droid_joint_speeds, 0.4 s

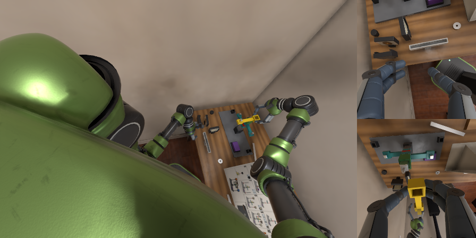R joints 2 32 73 40 -89 143, 642 -141 324, -26 21 -94, -68 -74 2, 26, tips 0 -21 144, 12 22 147, -12 22 147. L joints -1 -11 104 35 -109 29, 406 121 179, 32 -26 -91, -84 -52 -15, 46, tips 0 32 145, 12 -30 146, -12 -30 146. Torso joints 825. Base. Camera 85 36 1029, 35 25 -90, 58 -81 0

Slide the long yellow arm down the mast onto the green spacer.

[0.00, 0.12, -0.27, 0.03, 0.14, -0.06, 0.91, 0.000, -0.003, 0.002, 0.000, -0.002, -0.002, 0.000, 0.000, -0.002, 0.00, 0.00, 0.00, 0.00, 0.00, 0.00, 0.64, 0.000, 0.000, 0.000, 0.000, 0.000, 0.000, 0.000, 0.000, 0.000, 0.000, 0.000, 0.000, 0.000]
